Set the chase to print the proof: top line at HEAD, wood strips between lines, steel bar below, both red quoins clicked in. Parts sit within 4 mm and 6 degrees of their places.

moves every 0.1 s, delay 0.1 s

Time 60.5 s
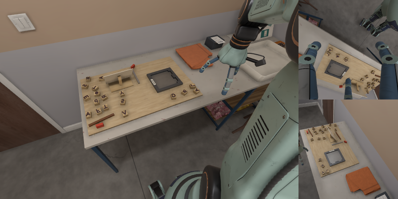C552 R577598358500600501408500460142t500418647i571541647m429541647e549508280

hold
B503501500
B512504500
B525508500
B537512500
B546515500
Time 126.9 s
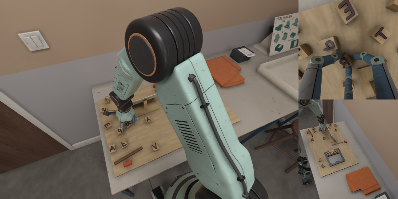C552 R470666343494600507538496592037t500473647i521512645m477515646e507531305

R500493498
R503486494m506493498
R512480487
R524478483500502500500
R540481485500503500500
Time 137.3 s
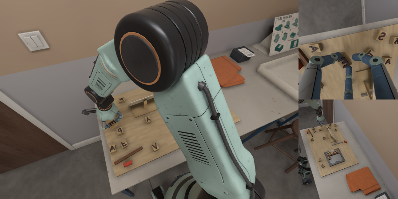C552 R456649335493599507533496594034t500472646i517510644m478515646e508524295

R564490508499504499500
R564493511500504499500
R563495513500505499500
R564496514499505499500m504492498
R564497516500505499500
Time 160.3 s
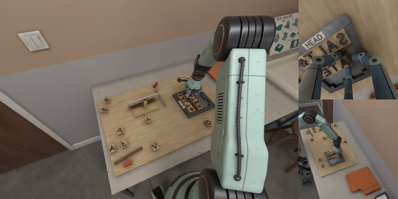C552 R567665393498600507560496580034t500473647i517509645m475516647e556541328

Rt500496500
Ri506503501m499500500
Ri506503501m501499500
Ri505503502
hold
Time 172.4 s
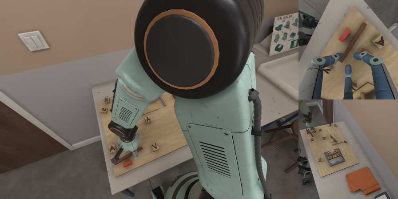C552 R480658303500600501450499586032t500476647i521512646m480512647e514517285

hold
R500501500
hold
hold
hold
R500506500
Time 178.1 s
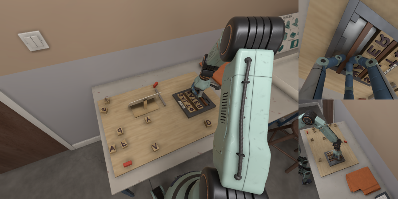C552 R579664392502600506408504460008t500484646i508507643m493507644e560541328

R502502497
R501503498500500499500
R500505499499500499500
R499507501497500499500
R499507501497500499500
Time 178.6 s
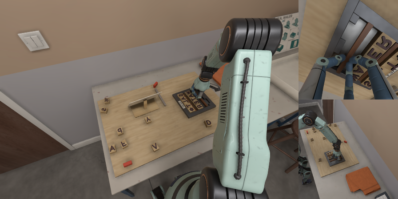C552 R579666391503600505408505460008t500484646i507507643m493507644e560542329

R500504501498500499500
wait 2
Rm505494497
Rt500506497i499496498m501496498
Rt500500499i506500501m494500501
Rt500496501i510503503m489503503
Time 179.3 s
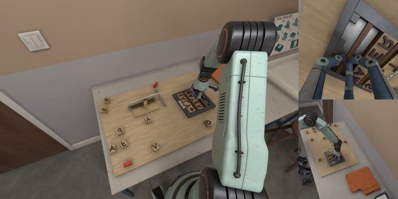C552 R579668392504600502408505460008t500484646i507507643m493507644e560544330

Rt500496500i511503503m488503503
Rt500496501i510503503m489504503
Rt500498500i505502501m495502501
Ri503502501m499501500
R500500499500500501500t500497500i505503501m499501500
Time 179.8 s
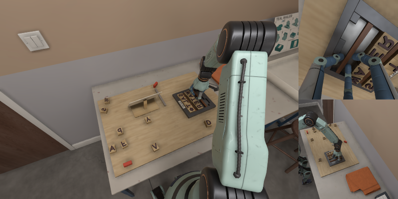C552 R579668392504600502408505460026t500479647i518509646m481511647e560544330

R500499498497501508500i505503501
R501498496493501515500t500495500i507505501m496502500
R504496495492501519500i503502500m497502500
R505494493491500521500t500494500i503502500m495503500
R505494493491500521500t500494501
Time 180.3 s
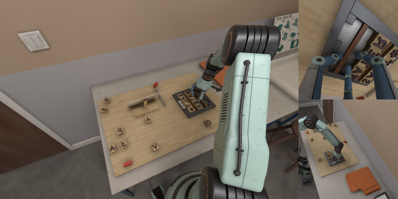C552 R579667390486599494409485461036t500476646i524514647m478512647e566548331

R504495494492500520500t500492501i503502500m495503500
R502496496494500515500t500493501
R500497497495500511500t500492500i503502500m497502500
R496499496497500506500t500493500
R492500495
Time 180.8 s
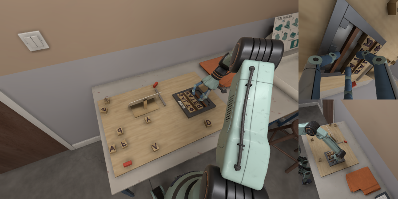C552 R579664387457589482419453465048t500468647i527516647m473516647e576557334

R489500495
R488500495t500502500
R489500495t500504500
R491500496
R493500497
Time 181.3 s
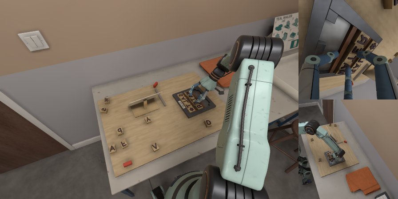C552 R574663384455588481420452465051t500465647i529516647m472516647e574555333

R496500498
R498500499
hold
R502499501
R503499501
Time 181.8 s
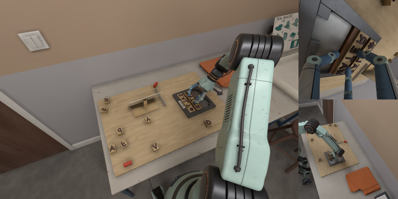C552 R572664383455588481420452465050t500466647i529516647m472516647e573554333

R502499501
hold
hold
hold
R499493500
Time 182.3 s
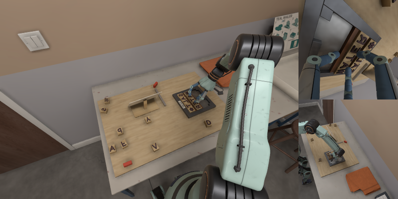C552 R573663384455588481420452465050t500467647i529516647m472516647e574554333

R496486501500500499500t500505500i495497500m505497500
R484484502501500497500
R471485503503500494500t500505500i495497500
R458488505504500491500t500505500i495497500m504497500
R448491507504501490500t500501500i497498499m502499499
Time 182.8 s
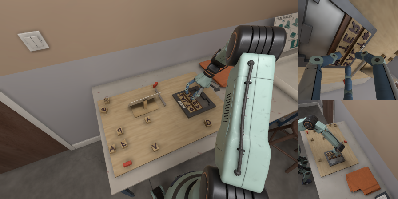C552 R564656385461591484417458464039t500472647i524514647m476514647e568547331

R442496508505501489500t500505498i493496497m507496497
R443499507505500489500t500502500i497498499m503499499
R447501506505500489500t500505499i493496498m506496498
R454503506504501491500t500507498i491495497m509495497
R464505505503501493500t500500501i503502501m498501501
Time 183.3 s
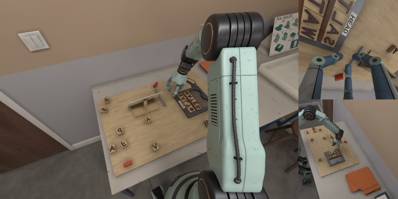C552 R535655389480598492410479462026t500477646i517510645m482510645e547539327

R474507504502500495500m495503502
R485508502502500497500t500496502
R494508501
R499505500
hold
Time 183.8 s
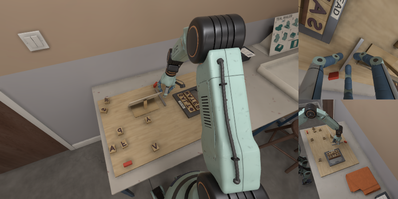C552 R525659390487599495408486463031t500477647i520512646m480512646e539540327

hold
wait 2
R497502498
R493504495
R490508494
R490510494
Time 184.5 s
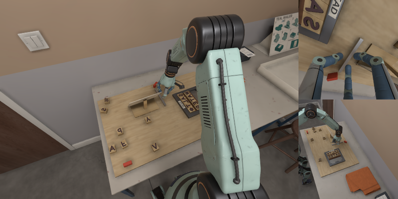C552 R524660389487599495408486463032t500476647i521512646m479512646e538540327

R493512496
R496512498
R498512499
R500510500t500506500i496497501m504498501
R500508500t500512500i490494501m510495501
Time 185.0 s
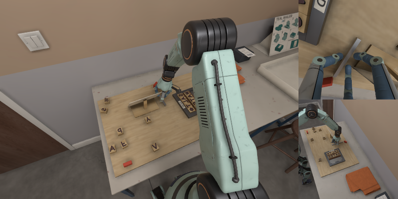C552 R521666388487599495408486463032t500476647i521512646m479512646e536543329

R500505500i490494500m510494500
R500503500t500503499i495497498m505497498
Rt500504496i494495495m506495495
Rt500508494i491493492m509493492
Ri492493495m507493495
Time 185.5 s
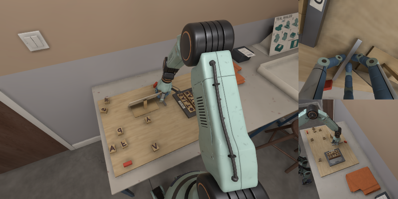C552 R521669388487599495408486463016t500484647i513509646m487509646e536544330

Rt500511496
Ri496494498m503494499
R501498500t500511495
R503493501t500510495i497493497m503493498
R507486503
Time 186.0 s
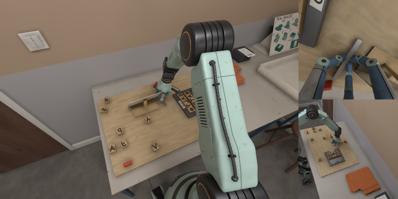C552 R521669388487599495408486463011t500485646i510508645m490508645e536544330

R516479504i498492497m503492497
R527475505i493494496m507494495
R542477503501500499500
R553482500501499498500
R559488497501499497500
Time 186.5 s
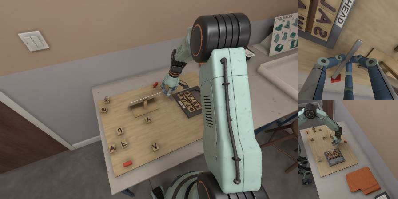C552 R533658389487599496408487463010t500484646i508508644m491507644e542539327

R560493496501499497500i496494497m503495498
R559497494501500497500
R559499492501500497500i497493497m501495498
R554502492501499497500
R546505493501499498500
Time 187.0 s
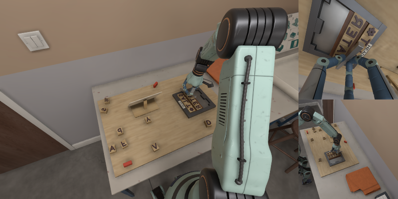C552 R565655387492600498408491461008t500484646i507508644m493507643e556536324

R536508494501500498500
R526510496501500498500i497492497m501494499
R514510498
R505508499
hold
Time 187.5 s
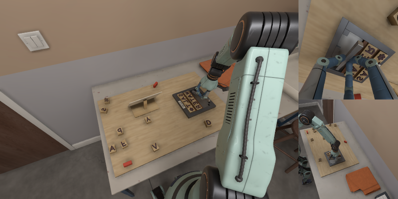C552 R583659384494600500408495460008t500484646i508507644m493507643e564538324

hold
Ri497491496m500494499
R500500500
hold
hold
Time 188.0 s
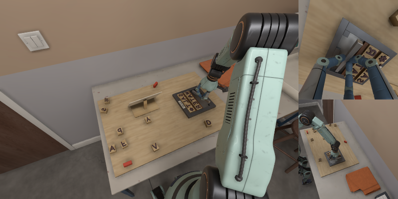C552 R583661384495600500408495460008t500484646i508507644m493507643e565538325

hold
R499501500502501501500m498495499
R499503500504501502500
R500504499505501503500
R500505500507502504500
R500506499508502504500
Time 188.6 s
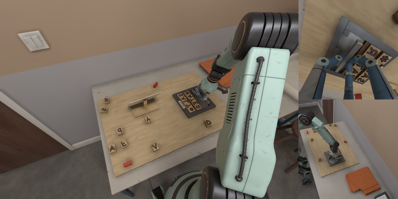C552 R583662384492600505408494461008t500484646i508507644m493507643e565538324

R500507499508501503500
R500507500506501502500i497491496m498494500
R500506501504501502500
R500505501503500501500
R500505501m496495501
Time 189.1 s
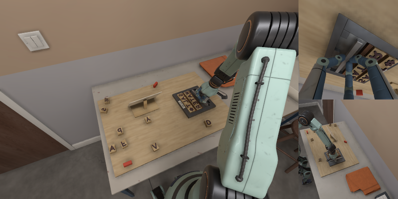C552 R583665384487598517407494463008t500484646i509506644m493507643e568537323

R500505501
R500504500
hold
R499501501
R499500501
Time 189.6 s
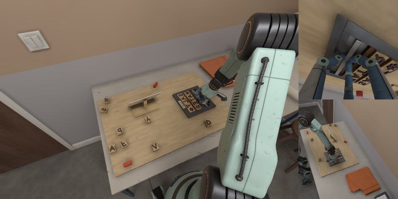C552 R583667384487597518407494463009t500484646i509506644m493506643e568538324

hold
Rt500509496i497494497m498497500
Rt500503499i499498499m499499500
R500500500t500499500i501500500m499501500
Rt500497500i503501500m497502500
Rt500496500i504501500m496502501
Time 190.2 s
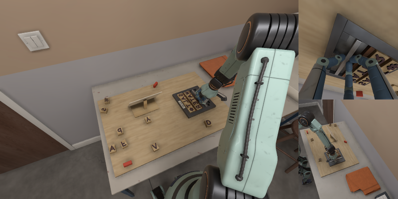C552 R583668384487597518407494463010t500483647i509507644m493507643e568538324

Ri503501500
Rt500498500m498501500
Rt500498500
Rt500498500
R499499501498500498500t500497500
R499499502497499494500t500496500i501501500m499500500
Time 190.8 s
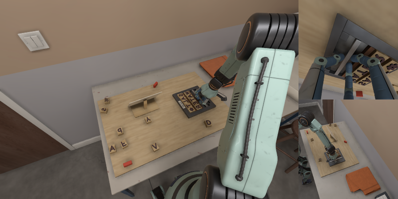C552 R583668384487597518407494463017t500480646i512508644m489509643e568538324

R498499503496499490500
R497500504494499488500t500495501i504502501m496502501
R498500504493499487500t500495501i505502501m494502502
R498500504494499486500t500493501i508503501m491504502
R498499506499500485500t500492501i507503501m493503502
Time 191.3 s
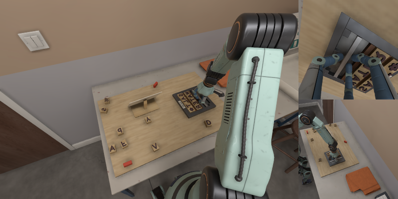C552 R582667385504600509408507461023t500477646i515510645m486510644e562539326

R498498507504500486500i505502501m495502501
R500498507505500490500t500493502m497501501
R503500505503500494500t500500501
R505500504t500503500
R507500503t500504500m498499501
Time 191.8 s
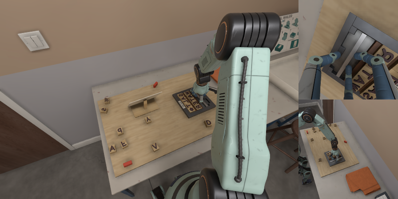C552 R583666388524596511412527462038t500469647i522513646m479514646e555539327

R508500503
R506500503t500502500
R504500502m499499500
hold
hold
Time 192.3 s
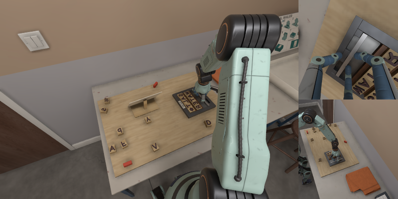C552 R586666389524596512412527462036t500474647i522513646m477513647e557540327

hold
R499500499
R497499499i501500501
hold
Rm501500500
hold
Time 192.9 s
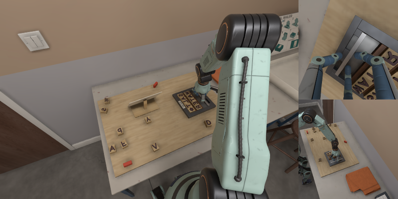C552 R585666389525596512412527462037t500474647i523513647m477513647e557539327

hold
R499493501
R496485504500501500500t500495500i504503500m496503500
R487480509501505501500t500491500i507504500m493505500
R476479514502510502500
R462481517503516503500
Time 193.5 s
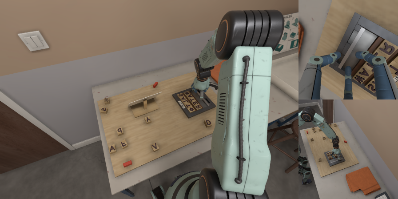C552 R581659392524596511409527467047t500468647i527516647m473516647e555537325

R450486516504521504500m498501500
R443490513505524504500
R441492510505525504500
R442495507504525505500
R441496506504526505500
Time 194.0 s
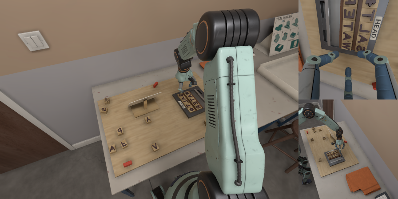C552 R553653399522597510403521508053t500465647i530517647m471517647e543537325

R441497504504526505500
R440497503505525505500
R441498501504525505500
R441498499503526504500
R441499499503526504500
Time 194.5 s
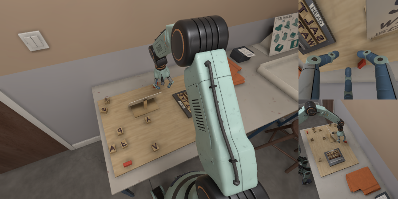C552 R520651400517598507416511554053t500465647i530517647m471517647e529541326

R441500498504526504500
R441500497504526504500
R441500495503526504500
R441500494503526504500
R442501493503525504500
